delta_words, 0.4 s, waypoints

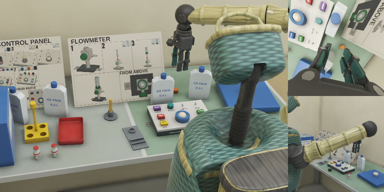R 196 929 1608, -1 100 -1, -36 0 93, 38. Camera 1109, 2 57 82, 100 -4 0

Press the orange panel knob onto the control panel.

R left 2 down 95 away 47 tipaway 1 cw 5
